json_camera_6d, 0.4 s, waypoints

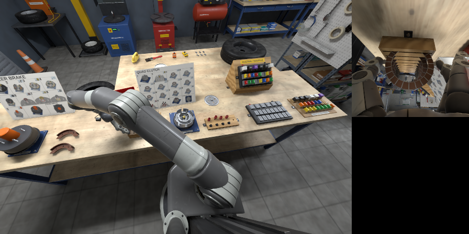R -317 26 788, 56 40 73, -17 -81 57, 134, tips 0 -81 176, 30 113 167, 0 76 178, -30 114 166. Camera 745, 0 -58 -82
{"arm": {"position": [-0.317, 0.026, 0.788], "rotation": [-0.810, 0.441, 0.386, -0.168, -0.806, 0.568], "gripper": 0.134, "thumb": [0.000, -0.081, 0.176], "index": [0.030, 0.113, 0.167], "middle": [0.000, 0.076, 0.178], "ring": [-0.030, 0.114, 0.166]}}

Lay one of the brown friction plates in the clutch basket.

{"arm": {"position": [-0.316, 0.025, 0.787], "rotation": [-0.810, 0.441, 0.386, -0.168, -0.806, 0.568], "gripper": 0.119, "thumb": [0.000, -0.078, 0.177], "index": [0.030, 0.117, 0.163], "middle": [0.000, 0.070, 0.179], "ring": [-0.030, 0.111, 0.168]}}
